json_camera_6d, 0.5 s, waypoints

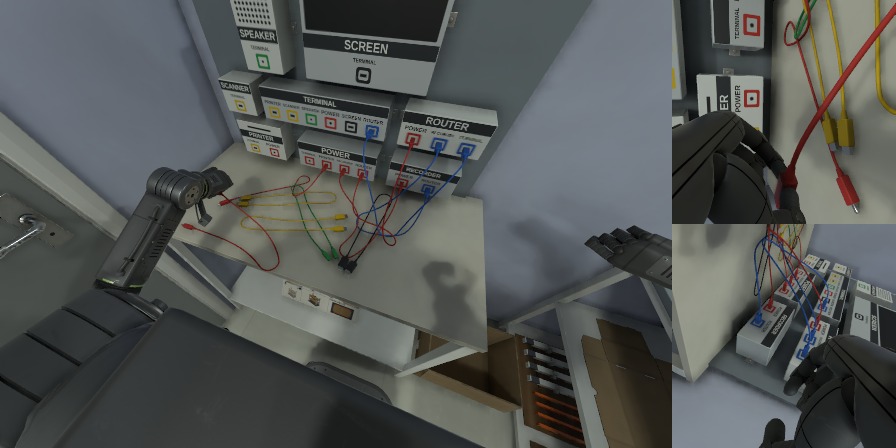R 495 33 403, 39 -39 83, -90 -34 27, 13, tips 15 22 90, 15 57 91, 6 36 62, -8 34 55, -18 33 50. L -340 -93 649, -50 15 86, -65 59 -48, 2, tips 14 -28 91, 15 -48 93, 6 -38 52, -9 -35 47, -18 -36 42. Base. Head 21 52. Camera 1394, 0 -61 -79
{"right": {"position": [0.495, 0.033, 0.403], "rotation": [-0.179, 0.857, 0.483, -0.902, -0.339, 0.268], "gripper": 0.013, "thumb": [0.015, 0.022, 0.090], "index": [0.015, 0.057, 0.091], "middle": [0.006, 0.036, 0.062], "ring": [-0.008, 0.034, 0.055], "little": [-0.018, 0.033, 0.050]}, "left": {"position": [-0.340, -0.093, 0.649], "rotation": [0.578, 0.791, 0.202, -0.647, 0.595, -0.477], "gripper": 0.002, "thumb": [0.014, -0.028, 0.091], "index": [0.015, -0.048, 0.093], "middle": [0.006, -0.038, 0.052], "ring": [-0.009, -0.035, 0.047], "little": [-0.018, -0.036, 0.042]}, "base": [0.000, 0.000, 0.000], "head": [0.358, 0.908]}

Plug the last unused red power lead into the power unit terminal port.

{"right": {"position": [0.495, 0.033, 0.403], "rotation": [-0.180, 0.857, 0.482, -0.902, -0.339, 0.267], "gripper": 0.013, "thumb": [0.015, 0.021, 0.090], "index": [0.015, 0.058, 0.091], "middle": [0.006, 0.036, 0.062], "ring": [-0.008, 0.034, 0.055], "little": [-0.018, 0.033, 0.049]}, "left": {"position": [-0.217, -0.126, 0.667], "rotation": [0.272, 0.960, 0.067, -0.934, 0.280, -0.222], "gripper": 0.000, "thumb": [0.019, -0.055, 0.070], "index": [0.021, -0.023, 0.070], "middle": [0.006, -0.038, 0.053], "ring": [-0.009, -0.036, 0.047], "little": [-0.018, -0.035, 0.043]}, "base": [0.000, 0.000, 0.000], "head": [0.357, 0.908]}
